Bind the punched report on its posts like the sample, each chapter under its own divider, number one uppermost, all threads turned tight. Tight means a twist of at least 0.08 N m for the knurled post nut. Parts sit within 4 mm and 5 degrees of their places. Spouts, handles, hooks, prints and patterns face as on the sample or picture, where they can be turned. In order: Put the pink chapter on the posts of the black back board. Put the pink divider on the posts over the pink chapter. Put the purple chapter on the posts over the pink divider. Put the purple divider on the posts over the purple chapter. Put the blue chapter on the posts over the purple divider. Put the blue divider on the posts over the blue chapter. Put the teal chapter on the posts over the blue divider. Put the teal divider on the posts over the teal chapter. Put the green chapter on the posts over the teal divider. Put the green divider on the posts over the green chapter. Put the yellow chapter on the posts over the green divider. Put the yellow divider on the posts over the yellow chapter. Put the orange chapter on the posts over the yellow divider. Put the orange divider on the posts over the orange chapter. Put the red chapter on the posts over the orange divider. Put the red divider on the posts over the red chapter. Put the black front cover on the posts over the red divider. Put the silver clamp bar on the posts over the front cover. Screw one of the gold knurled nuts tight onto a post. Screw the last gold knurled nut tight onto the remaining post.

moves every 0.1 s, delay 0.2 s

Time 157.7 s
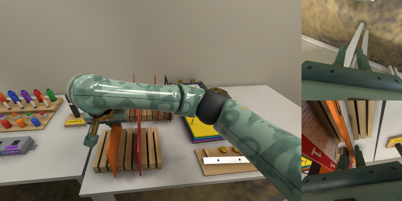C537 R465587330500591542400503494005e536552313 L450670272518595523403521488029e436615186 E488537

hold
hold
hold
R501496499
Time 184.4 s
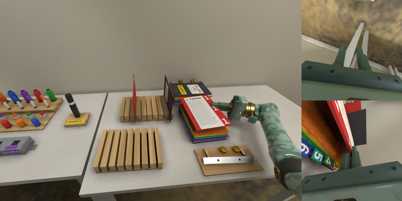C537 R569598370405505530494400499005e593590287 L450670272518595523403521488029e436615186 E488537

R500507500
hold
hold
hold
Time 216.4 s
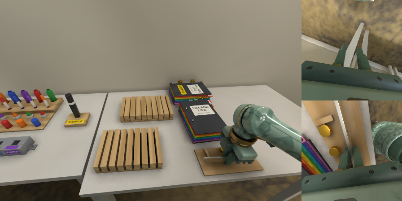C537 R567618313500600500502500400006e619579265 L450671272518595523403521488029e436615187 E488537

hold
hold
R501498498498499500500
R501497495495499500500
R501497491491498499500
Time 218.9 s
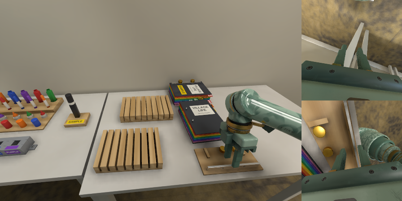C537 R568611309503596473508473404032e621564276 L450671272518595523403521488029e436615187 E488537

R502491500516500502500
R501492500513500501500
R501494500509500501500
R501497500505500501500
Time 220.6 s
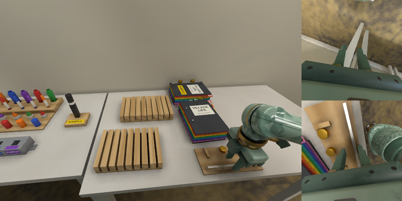C537 R569615309500600500506500400032e627559266 L450671272518595523403521488029e436615187 E488537

R499499506e496510503
R499499506
R500499505
R500497502
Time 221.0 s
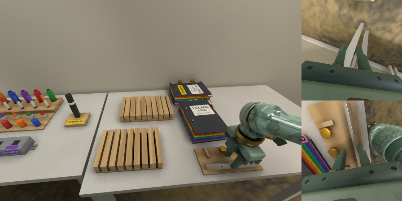C537 R569615311500600500506500400032e626562267 L450671272518596523403521488029e436615187 E488537

R500495498
R500495495
R501495494
hold
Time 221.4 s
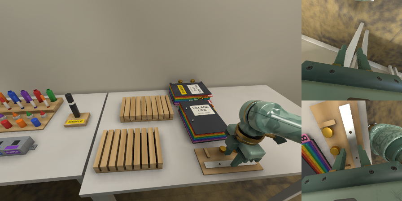C537 R569613311500600500506500400032e626561267 L450671272518595523403521488029e436615187 E488537

R500499498
hold
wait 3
R501502500500500500497
R501505500500500500497
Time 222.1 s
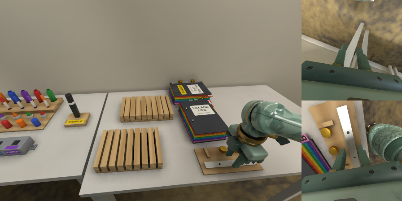C537 R569613310500600500506500400032e627560266 L450671272518595523403521488029e436615187 E488537

R501508500
R501509499
R501509499
R500508500
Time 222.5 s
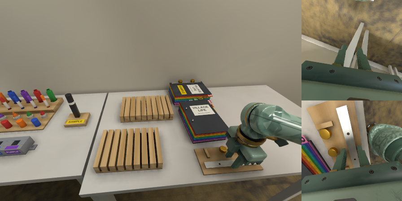C537 R569616310500600500506500400029e627561266 L450671272518595523403521488029e436615187 E488537

R499506500
R500503500
R500501500
hold
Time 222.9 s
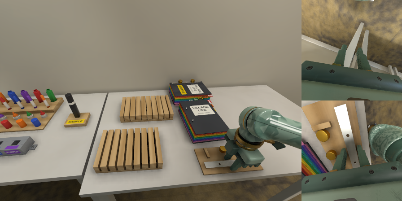C537 R569619310500600500506500400029e626562265 L450671272518595523403521488029e436615186 E488537

hold
R500500500500500500471
hold
hold
hold
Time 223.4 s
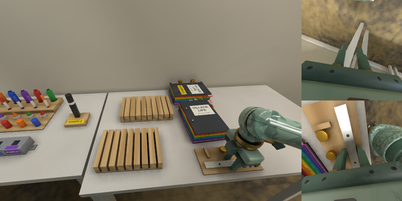C537 R569619310500600500506500400021e626562265 L450671272518595523403521488029e436615187 E488537

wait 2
R500497499
R500493500
R500485500
R499479501500501500500
R497475504500504500500
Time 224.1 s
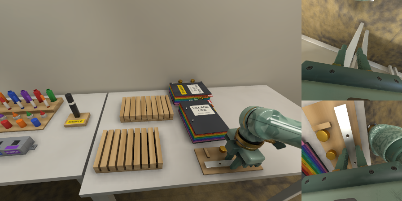C537 R569617310500600500506500400021e627560266 L450671272518595523403521488029e436615187 E488537

R496474508500508500500
R494477513500513500500
R492482516500516500500
R490486518500518500500
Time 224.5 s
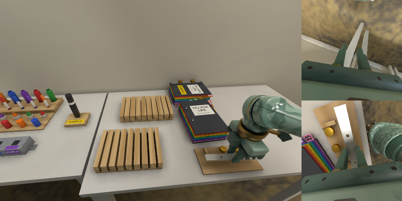C537 R568607312500600500498500400021e625559270 L450671272518595523403521488029e436615187 E488537

R490488519500519500500
R490490520500519500500
R490491521500519500500
R489491521500519500500
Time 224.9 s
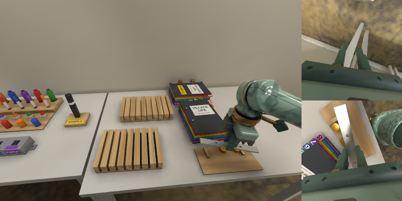C537 R564601320500600500472500404021e620561278 L450671272518596523403521488029e436615187 E488537

R489492520501518500500
R489493520501518500500
R490493521500519500500
R490493521500519500500
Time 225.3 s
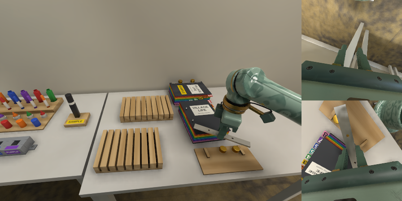C537 R560598329500600500448500415021e614561287 L450671272518596523403521488029e436615186 E488537

R490494521501519500500e485500516
R489495521501519500500
R489496521500519501500
R489496522500518500500
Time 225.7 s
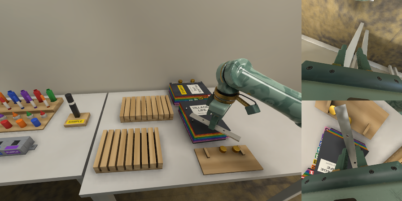C537 R556595338500600499426500432021e608560294 L450670272518596523403521488029e436615186 E488537

R489496521501518500500
R489497521501519500500
R489498522501519500500
R489500522501518500500
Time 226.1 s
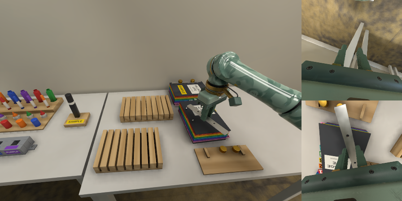C537 R552594347500600499411500454021e601558300 L450670272518596523403521488029e436615186 E488537

R489502521501517500500
R491505518500515500500e482504509
R492507515500511500500
R495507510501507500500
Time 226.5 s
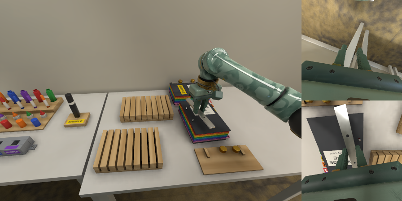C537 R547595356500600499402500479021e594558305 L450670272518596523403521488029e436615186 E488537

R497505506
R499502502
hold
hold
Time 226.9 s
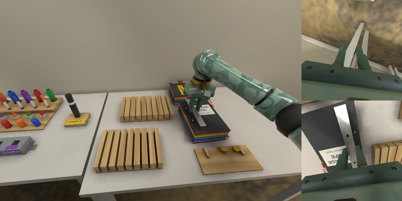C537 R545597360500600500401500488021e590560306 L450671272518595523403521488029e436615186 E488537

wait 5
R498500499
R495500499
R492501499
R492502499
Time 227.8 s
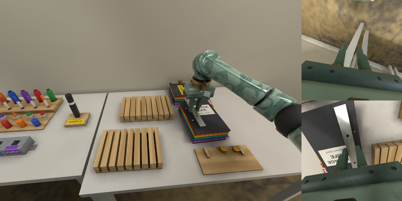C537 R545598360500600500401500487021e590560306 L450671272518595523403521488029e436615186 E488537

R493504499
R495505499
R498505499
R500505499
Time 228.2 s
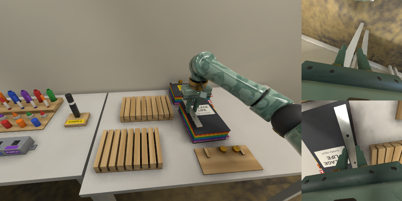C537 R542599360500600500401500487021e588561307 L450671272518595523403521488029e436615186 E488537

R500505499
R500505499
hold
hold
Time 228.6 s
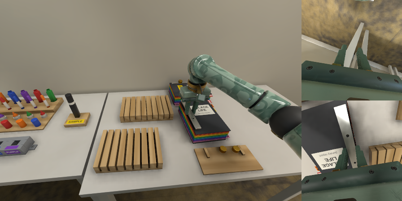C537 R541601360500600500401500487021e588562307 L450671272518595523403521488029e436615187 E488537

R500499500
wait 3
R500500499
hold
R500501500
